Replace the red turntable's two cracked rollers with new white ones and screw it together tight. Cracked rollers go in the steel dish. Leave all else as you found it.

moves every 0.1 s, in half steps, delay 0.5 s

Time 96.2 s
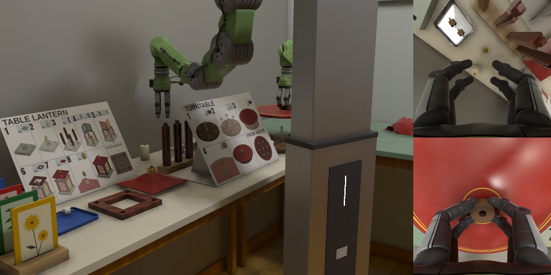C513 R591584784500600500441500419017t519485645i518518645m482520645r482482645e602528707 L454574703500600501493501400034t518525647i518475646m482475647r482525646e498532641

Ri508458473m507453465r508544470 L454484397497558501500
Ri508458473m507453464r508544470 L455492396497556501500
Ri508458473m507453464r508544470 L455496396497556501500
Ri508458473m507453465r508544470 L455502396497556501500
Ri508458473m507453465r508544470 L454508397497556501500
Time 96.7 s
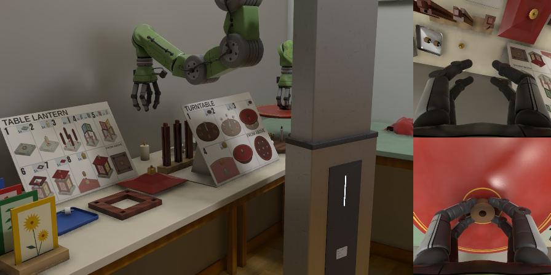C513 R591584784500600500441500419017t519485645i518518645m482520645r482482645e602528707 L442565681500600501449501414034t518525647i518475646m482475647r482525646e497528631

Ri508458473m507453464r508544470 L455514398497556501500
Ri508458473m507453464r508544470e498500503 L455522398500556500500e489478472
Ri508458473m507453464r508544470 L457528400500556500500
Ri508458473m507453464r508544470 L459534403499556502500
Ri508458473m507453464r508544470 L463540406499556502500
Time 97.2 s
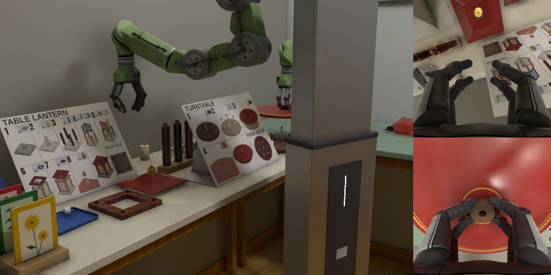C513 R591584784500600500441500419017t519485645i518518645m482520645r482482645e602528707 L429563652500600501410500456034t518525647i518475646m482475647r482525646e496522619

Ri508458473m507453464r508544470 L464540404499556502500
Ri508458473m507453464r508544470 L469546403499554502500
Ri508458473m507453464r508544470 L474548403501554503500
Ri508458473m507453464r508544470 L475550404501556503500
Ri508458473m507453464r508544470 L480552405499556502500
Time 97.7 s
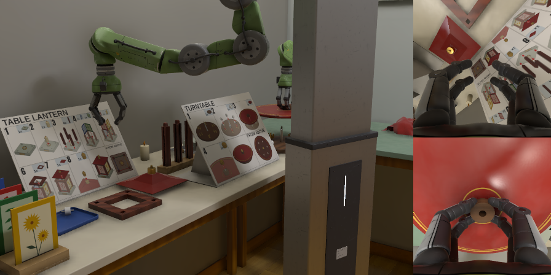C513 R591584784500600500441500419017t519485645i518518645m482520645r482482645e602528707 L418570629501600500400501501034t518525647i518475646m482475647r482525646e492519613

Ri508458473m507453464r508544470 L483554404499556502500
Ri508458473m507453464r508544470 L484554405500556504500
Ri508458473m507453464r508544470 L484554405500556504500
Ri508458473m507453464r508544470 L488554407499554502500
Ri508458473m507453464r508544470 L490554415499548502500
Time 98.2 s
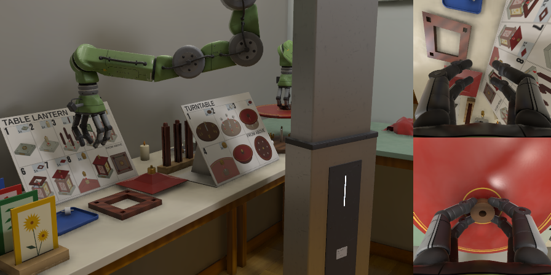C513 R591584784500600500441500419017t519485645i518518645m482520645r482482645e602528707 L410582604501600501414501550034t518525647i518475646m482475647r482525646e486520605

Ri508458473m507453464r508544470 L491554428499540502500
Ri508458473m507453464r508544470 L496552455499526502500
Ri508458473m507453464r508544470 L499546478499512502500
Ri508458473m507453464r508544470 L502530494
Ri508458473m507453464r508544470
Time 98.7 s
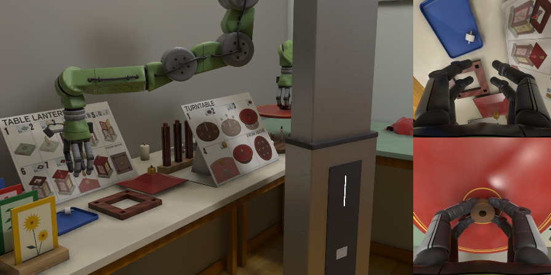C513 R591584784500600500441500419017t519485645i518518645m482520645r482482645e602528707 L405598576501600501454500589034t518525647i518475646m482475647r482525646e477521594

Ri508458473m507453464r508544470
Ri508458473m507453464r508544470
Ri508458473m507453464r508544470
Ri508458473m507453464r508544470
Ri508458473m507453464r508544470
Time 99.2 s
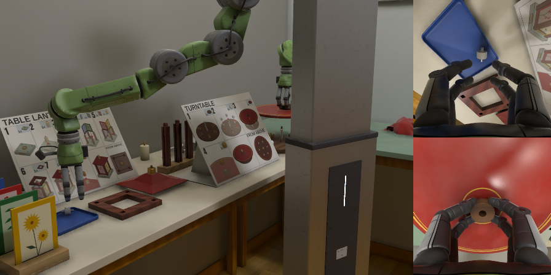C513 R591584784500600500441500419017t519485645i518518645m482520645r482482645e602528707 L404609568501600500469500595034t518525647i518475646m482475647r482525646e473522590

Ri508458473m507453464r508544470
Ri508458473m507453464r508544470
Ri508458473m507453464r508544470
Ri508458473m507453464r508544470
Ri508458473m507453464r508544470
Ri508458473m507453464r508544470
Ri508458473m507453464r508544470 L504500498
Ri508458473m507453464r508544470
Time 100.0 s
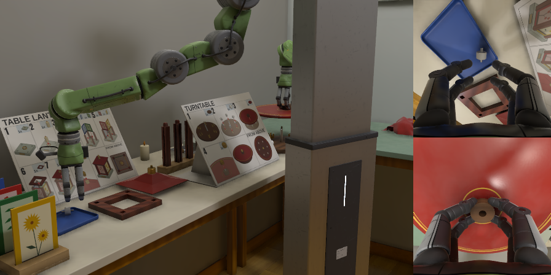C513 R591584784500600500441500419017t519485645i518518645m482520645r482482645e602528707 L404609568500600500469500595034t518525647i518475646m482475647r482525646e474523590

Ri508458473m507453464r508544470
Ri508458473m507453464r508544470
Ri508458473m507453464r508544470
Ri508458473m507453464r508544470e499510502 L499510497t500499500m500501500e500514500
Ri508458473m507453464r508544470 L498528496t500493498i500508498m500509498r500491498e492516497
Ri508458473m507453464r508544470 L497542493t500498500i500501500m500502500r500499500
Ri508458473m507453464r508544470 L497544493t500496499i500505499m500506499r500494499
Ri508458473m507453464r508544470 L501536498t500501501i500499501m500498501r500502501
Ri508458473m507453464r508544470 L503518499
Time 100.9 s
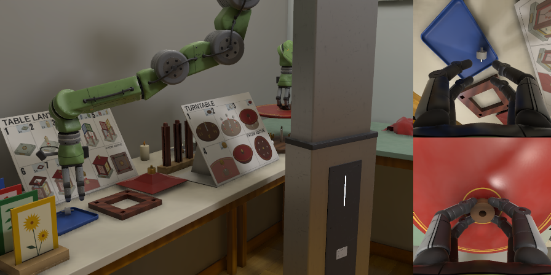C513 R591584784500600500441500419017t519485645i518518645m482520645r482482645e602528707 L404610568500600500468500595034t518525647i518475646m482475647r482525646e474523590

Ri508458473m507453464r508544470 Li500499501
Ri508458473m507453464r508544470
Ri508458473m507453464r508544470 Lr500503501
Ri508458473m507453464r508544470 Lt500495500i500504500m500505500r500497501
Ri508458473m507453464r508544470 Li500510500r500491501
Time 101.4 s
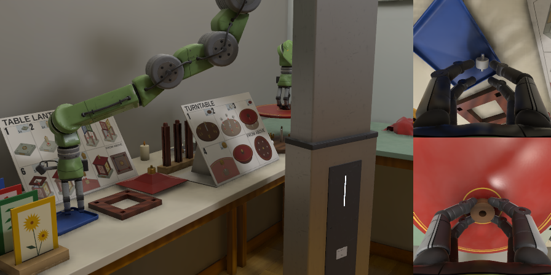C513 R591584784500600500441500419017t519485645i518518645m482520645r482482645e602530707 L403620568501600500468500595027t518521646i518478646m482479646r482520646e470526589

Ri508458473m507453464r508544470 Lt500495500i500506500m500505500r500496500
Ri508458473m507453464r508544470 Li500501500m500505500r500495500
Ri508458473m507453464r508544470 Lt500499500i500502500m500503500r500499500
Ri508458473m507453464r508544470 Lt500495498i500509497m500506498r500494498
Ri508458473m507453464r508544470 Lt500493497i500512496m500507497r500492497
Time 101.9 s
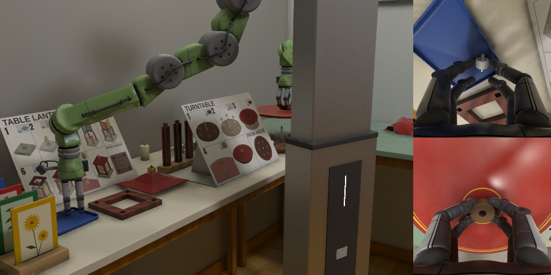C513 R591584784500600500441500419017t519485645i518518645m482520645r482482645e602530707 L403619568500600500468500595023t518519647i518480646m482480647r482520646e470526589

Ri508458473m507453464r508544470 Lr500492497
Ri508458473m507453464r508544470 Lt500493498
Ri508458473m507453464r508544470 Li500510497
Ri508458473m507453464r508544470
Ri508458473m507453464r508544470
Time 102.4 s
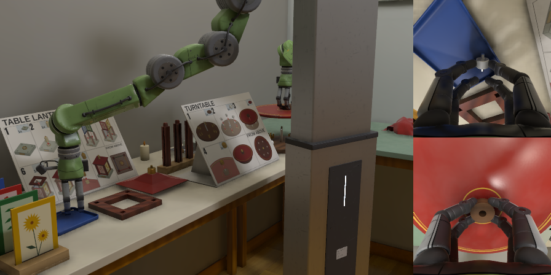C513 R591584784500600500441500419017t519485645i518518645m482520645r482482645e602530707 L403620568500600500468500595018t518517647i518483647m482489645r482511645e470526589

Ri508458473m507453464r508544470
Ri508458473m507453464r508544470 L501490498
Ri508458473m507453464r508544470 L503466499
Ri508458473m507453464r508544470 L503438507500502500500
Ri508458473m507453464r508544470 L506420525500508500500e529496521
Ri508458473m507453464r508544470e499498502 L509416546500514500500e531494529
Ri508458473m507453464r508544470 L514422568500520500500
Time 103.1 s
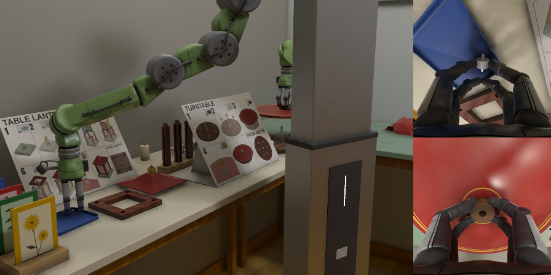C513 R591584784500600500441500419017t519485645i518518645m482520645r482482645e602530707 L403619568500600500468500595018t518517647i518483647m482492644r482507644e471526589

Ri508458473m507453464r508544470 L514430582501524498500
R501494498i508458473m507453464r508544470 L516432588501526498500
Ri508458473m507453464r508544470 L517434589501526498500
Ri508458473m507453464r508544470 L521438591501526498500
Ri508458473m507453464r508544470 L521440591501526498500
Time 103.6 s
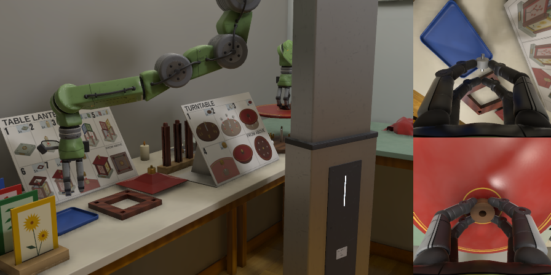C513 R591584783500600500441500419017t519485645i518518645m482520645r482482645e601530707 L404604573499600500474500596018t518517647i518483647m482492644r482507644e477525593

Ri508458473m507453464r508544470 L524442593501526498500
Ri509458473m507453464r508544470 L526444594501526498500
Ri509458473m507453464r508544470 L530448595502526497500
Ri509458473m507453464r508544470 L535452595502526497500e515490528
Ri509458473m507453464r508544470 L537456594501526498500e517500530
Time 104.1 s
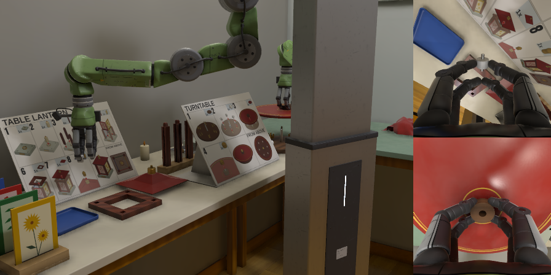C513 R591584784500600500441500419017t519485645i518518645m482520645r482482645e601530707 L408586596499600499496501600018t518517647i518483647m482492644r482507644e486522603

Ri509458473m507453464r508544470e499494502 L541460597501526498500e515504528
Ri509458473m507453464r508544470 L543464596501526498500e513502527
Ri509458473m507453464r508544470 L547470598501526498500e512500529
Ri509458473m507453464r508544470 L549478599501526498500
Ri509458473m507453464r508544470 L547484598503526499500
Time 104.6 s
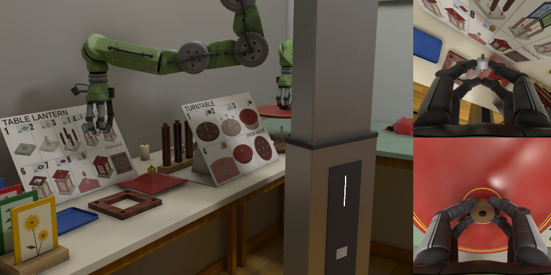C513 R591584784500600500441500419017t519485645i518518645m482520645r482482645e601530707 L416572622500600499520501598018t518517647i518483647m482492644r482507644e492517611

Ri509458473m507453464r508544470 L547492598503526499500
Ri509458473m507453464r508544470 L549500599501526498500
Ri509458473m507453464r508544470 L547506598501524498500
Ri509458473m507453464r508544470 L544510599503524499500
Ri509458473m507453464r508544470 L545516597503526499500
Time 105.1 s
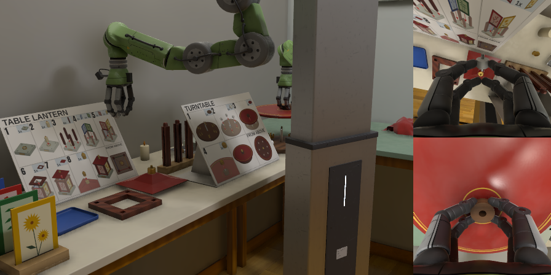C513 R591584784500600500441500419017t519485645i518518645m482520645r482482645e601530707 L427564648499600499543501590018t518517647i518483647m482492644r482507644e497518618

Ri509458473m507453464r508544470 L546522595503526499500e500500545
Ri509458473m507453464r508544470 L547528594503526499500
Ri509458473m507453464r508544470 L548534589503526499500
Ri509458473m507453464r508544470 L550542586503526499500
Ri509458473m507453464r508544470 L552548582502526501500
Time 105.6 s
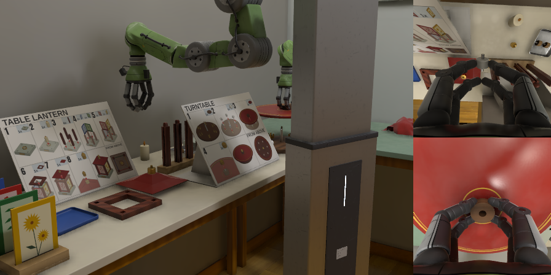C513 R591584784500600500441500419017t519485645i518518645m482520645r482482645e602530707 L441565678500600499564501577018t518517647i518483647m482492644r482507644e499518630

Ri509458473m507453464r508544470 L554552579502526501500
Ri509458473m507453464r508544470 L555550575504524500500
Ri509458473m507453464r508544470 L556546573504524500500
Ri509458473m507453464r508544470 L554540565504522500500
Ri509458473m507453464r508544470 L545528549503518499500
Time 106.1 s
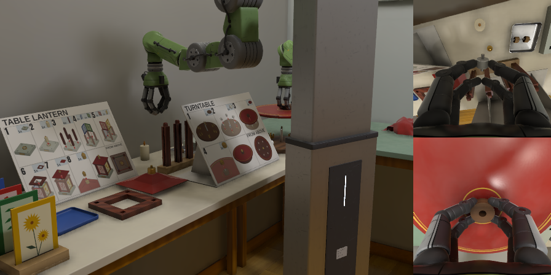C513 R591584784500600500441500419017t519485645i518518645m482520645r482482645e602529707 L453573701500600499579501561018t518517647i518483647m482492644r482507644e499519640

Ri509458473m507453464r508544470 L530516531503512499500
Ri509458473m507453464r508544470 L513506513
Ri509458473m507453464r508544470
Ri509458473m507453464r508544470
Ri509458473m507453464r508544470
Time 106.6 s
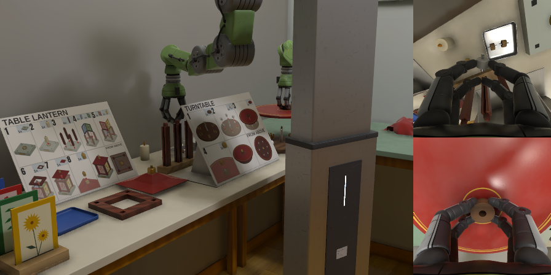C513 R591584784500600500441500419017t519485645i518518645m482520645r482482645e602529707 L468586721500600499591501541018t518517647i518483647m482492644r482507644e502522652

Ri509458473m507453464r508544470
Ri509458473m507453464r508544470
Ri509458473m507453464r508544470 L498498496
Ri509458473m507453464r508544470 L496496495
Ri509458473m507453464r508544470
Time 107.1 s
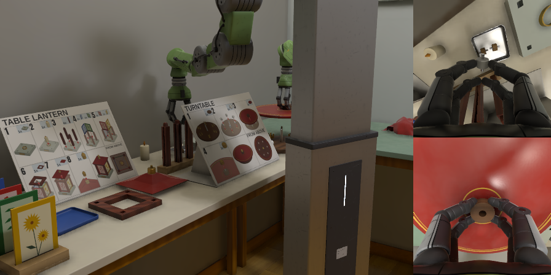C513 R591584784500600500441500419017t519485645i518518645m482520645r482482645e602529707 L472589726500600500593500537018t518517647i518483647m482492644r482507644e503522655

Ri509458473m507453464r508544470 L499498494
Ri509458473m507453464r508544470
Ri509458473m507453464r508544470
Ri509458473m507453464r508544470 B500496500
Ri509458473m507453464r508544470 B499488500
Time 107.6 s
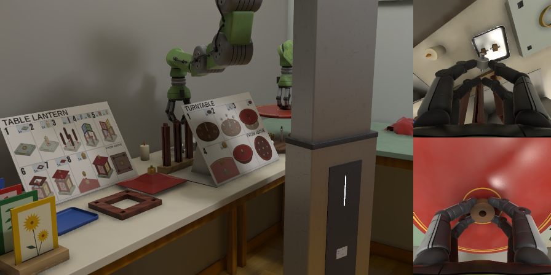C513 R591584784500600500441500419017t519485645i518518645m482520645r482482645e602529707 L471589726500600500593500537018t518517647i518483647m482492644r482507644e503522655

Ri509458473m507453464r508544470 B499479500
Ri509458473m507453464r508544470 B499470500
Ri509458473m507453464r508544470 B498462500
Ri509458473m507453464r508544470 B497455500
Ri509458473m507453464r508544470 B497449500
Ri509458473m507453464r508544470 B497445500
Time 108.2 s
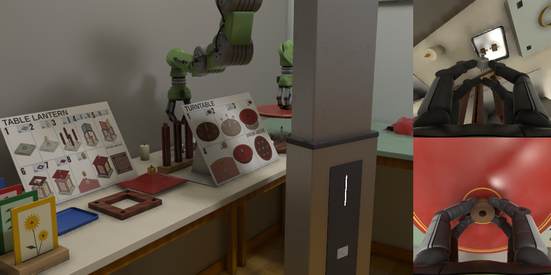C513 R592584784501600500441501419017t519485645i518518645m482520645r482482645e603529708 L472589727500600500593500537018t518517647i518483647m482492644r482507644e505522656

Ri509458473m507453464r508544470 B497442499
Ri509458473m507453464r508544470 B497441499
Ri509458473m507453464r508544470 B497441500
Ri509458473m507453464r508544470 B497442500
Ri509458473m507453464r508544470 B497446500
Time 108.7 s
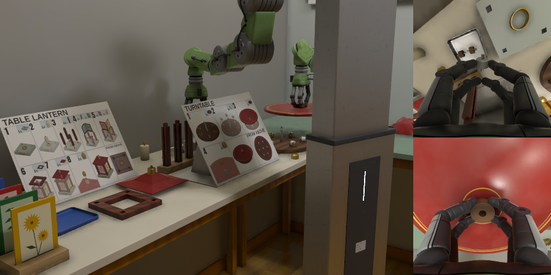C513 R614584797500600500441500419017t519485645i518518645m482520645r482482645e627529721 L494589739500600500593500537018t518517647i518483647m482492644r482507644e528522669

Ri509458473m507453464r508544470 B497451500
Ri509458473m507453464r508544470 B497456500
Ri509458473m507453464r508544470 B498463499
Ri509458473m507453464r508544470 B499471500
Ri509458473m507453464r508544470 B499480500
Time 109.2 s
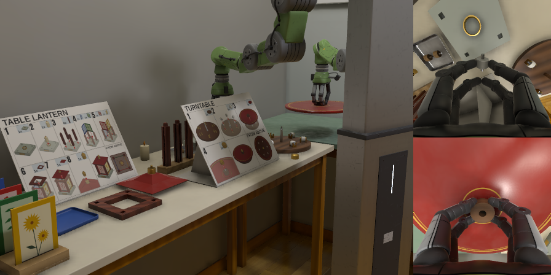C513 R639584811500600500441500420017t519485645i518518645m482520645r482482645e649529734 L519589753500600500593500537018t518517647i518483647m482492644r482507644e550522682

Ri509458473m507453464r508544470 B499489500
Ri509458473m507453464r508544470
Ri509458473m507453464r508544470
Ri509458473m507453464r508544470
Ri509458473m507453464r508544470
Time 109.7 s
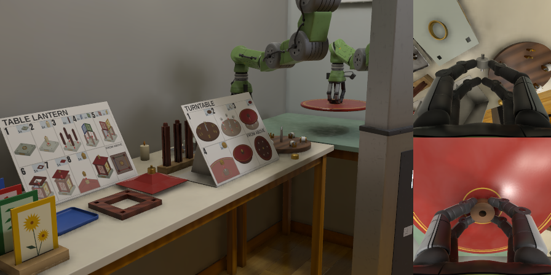C513 R660584822500600500441500420017t519485645i518518645m482520645r482482645e670529745 L539589764500600500593500536018t518517647i518483647m482492644r482507644e571522693

Ri509458473m507453464r508544470
Ri509458473m507453464r508544470
Ri509458473m507453464r508544470
Ri509458473m507453464r508544470
Ri509458473m507453464r508544470
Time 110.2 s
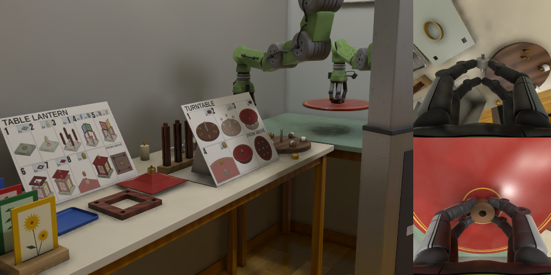C513 R660584822500600500441500420017t519485645i518518645m482520645r482482645e671529745 L540589764500600500593500536018t518517647i518483647m482492644r482507644e572522694

Ri509458473m507453464r508544470
Ri509458473m507453464r508544470 L510500499
Ri509458473m507453464r508544470 L530506505
Ri509458473m507453464r508544470 L552512511
Ri509458473m507453464r508544470 L569518518
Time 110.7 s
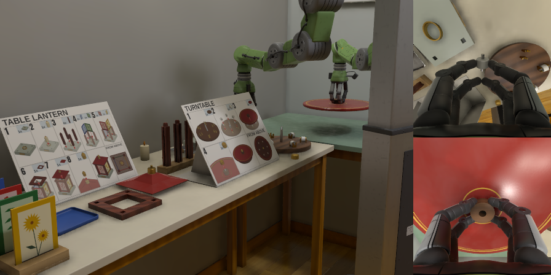C513 R661585823500600500440500420017t519485645i518518645m482520645r482482645e671529746 L541589765500600500593500536018t518517647i518483647m482492644r482507644e572522694

Ri509458473m507453464r508544470 L582520523
Ri509458473m507453464r508544470 L587522524
Ri509458473m507453464r508544470 L583522522
Ri509458473m507453464r508544470 L579526521
Ri509458473m507453464r508544470 L566534515
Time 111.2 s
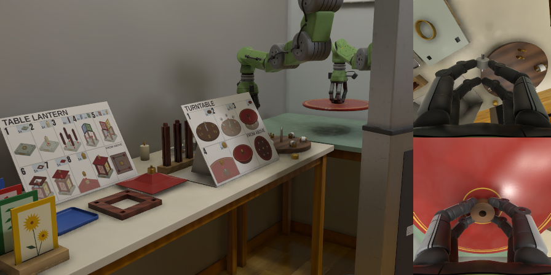C513 R661584822500600500441500420017t519485645i518518645m482520645r482482645e671529746 L548591767500600500593500536018t518517647i518483647m482492644r482507644e576523695

Ri509458473m507453464r508544470 L543542510
Ri509458473m507453464r508544470 L521546501
Ri509458473m507453464r508544470 L507542497
Ri509458473m507453464r508544470 L500530496503500499500
Ri509458473m507453464r508544470 L498514496
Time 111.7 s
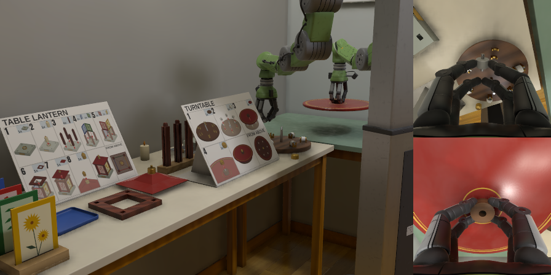C513 R661584822500600500441500420017t519485645i518518645m482520645r482482645e671529745 L570598774500600499593501536018t518517647i518483647m482492644r482507644e585525699

R500492496i509458473m507453464r508544470
Ri509458473m507453464r508544470
Ri509458473m507453464r508544470 L500496496
Ri509458473m507453464r508544470
Ri509458473m507453464r508544470
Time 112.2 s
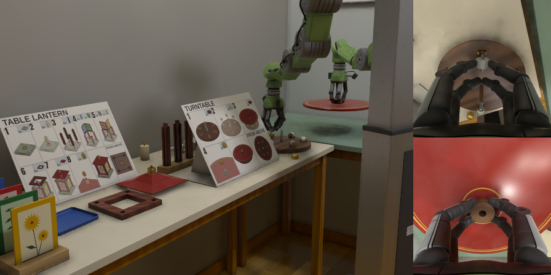C513 R661584823500600500441500420017t519485645i518518645m482520645r482482645e671529745 L575609775500600500593500536018t518517647i518483647m482492644r482507644e586527701

Ri509458473m507453464r508544470
Ri509458473m507453464r508544470
Ri509458473m507453464r508544470
Ri509458473m507453464r508544470
Ri509458473m507453464r508544470 L500502496
Ri509458473m507453464r508544470 L498510496
Ri509458473m507453464r508544470 L498516496
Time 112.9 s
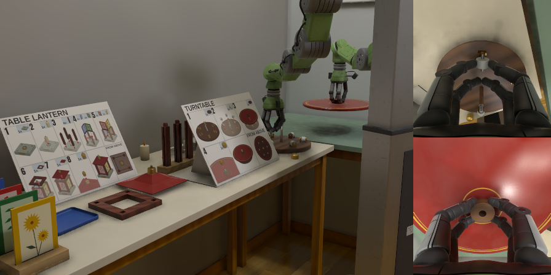C513 R661584822500600500441500420017t519485645i518518645m482520645r482482645e671529745 L575609775500600500593500536018t518517647i518483647m482492644r482507644e586527700

Ri509458473m507453464r508544470 L499516494
Ri509458473m507453464r508544470 L499510494
Ri509458473m507453464r508544470
Ri509458473m507453464r508544470
Ri509458473m507453464r508544470 L500498496
Ri509458473m507453464r508544470
Ri509458473m507453464r508544470 L499502497
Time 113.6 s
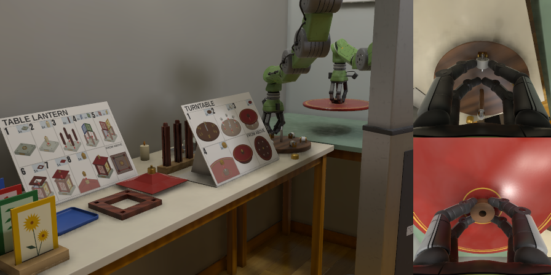C513 R661584822500600500441500420017t519485645i518518645m482520645r482482645e671529745 L575612775500600500593500536018t518517647i518483647m482492644r482507644e585528701

Ri509458473m507453464r508544470 L499508497
Ri509458473m507453464r508544470 L500510496
Ri509458473m507453464r508544470
Ri509458473m507453464r508544470
Ri509458473m507453464r508544470
Ri509458473m507453464r508544470
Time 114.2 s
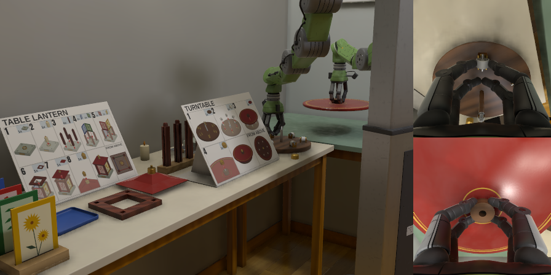C513 R661584822500600500441500420017t519485645i518518645m482520645r482482645e671529745 L574613776500600500593500536018t518517647i518483647m482492644r482507644e585528701

Ri509458473m507453464r508544470 Lt500496499i500505499
Ri509458474m507453464r508544470 Lt500500501i500501500r500499500
Ri509458474m507453464r508544470 Lt500501500i500499500m500499500r500501500
Ri509458473m507453464r508544470 Lt500502500i500498500m500498500r500502500
Ri509458473m507453464r508544470 Lt500502499m500497500r500503500
Ri509458474m507453464r508544471 Lt500503499i500498499m500496500r500504500
Ri509458474m507453464r508544471 Lt500506500i500493500m500489502r500512502
Ri509458474m507453464r508544471 Lt500504500i500495500m500489502r500513502
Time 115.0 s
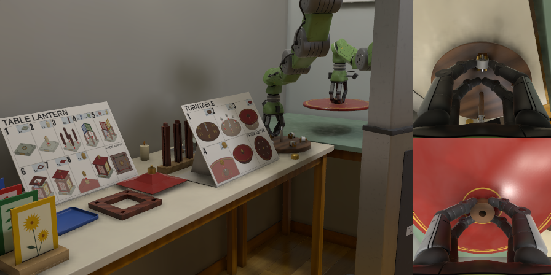C513 R661584822500600500441500420017t519485645i518518645m482520645r482482645e671529745 L575614776500600500593500536019t518518648i518482647m482492644r482507644e585528702

Ri509458474m507453464r508544471 Lm500490502r500511502
Ri509458474m507453464r508544471
Ri509458474m507453464r508544471 Lr500504501
Ri509458474m507453464r508544471
Ri509458474m507453464r508544471
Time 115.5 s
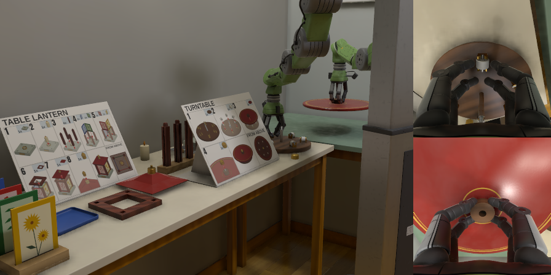C513 R661584823500600500441500420017t519485645i518518645m482520645r482482645e671529745 L575615775500600500593500536030t518523647i518477647m482484645r482515645e585528702

Ri509458474m507453464r508544471 Lm500499500
Ri509458474m507453464r508544471
Ri509458474m507453464r508544471 L498484496t500504500i500496500m500496500r500504500
Ri509458474m507453464r508544471 L499458494m500496500
Ri509458474m507453464r508544471 L500436488500490500500
Ri509458474m507453464r508544471 L504420479500476500500
Ri509458474m507453464r508544471 L507424467500460500500
Ri509458474m507453464r508544471 L508438453498442499500
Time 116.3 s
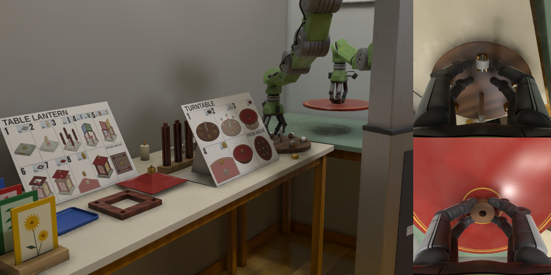C513 R661584822500600500441500420017t519485645i518518645m482520645r482482645e671529745 L575615775500600500593500536032t518524647i518476647m482476646r482524646e585528702

Ri509458474m507453464r508544471 L511458445498430499500
Ri509458474m507453464r508544471 L510472443498426499500
Ri509458474m507453464r508544471 L511484441498426499500
Ri509458474m507453464r508544471 L510492443498424499500
Ri509458474m507453464r508544471 L512498444497424498500
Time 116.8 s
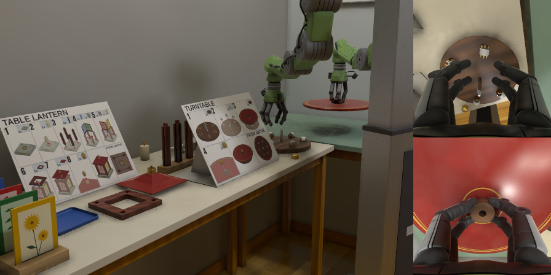C513 R661584822500600500441500420017t519485645i518518645m482520645r482482645e671529745 L575599772500600501586500551040t518528647i518472647m482472646r482528646e586528694

Ri509458474m507453464r508544471 L513500442497426498500
Ri509458474m507453464r508544471 L513500442497426501500
Ri509458474m507453464r508544471 L512500444499426502500
Ri509458474m507453464r508544471 L510500443498426499500
Ri509458474m507453464r508544471 L510500443498428499500
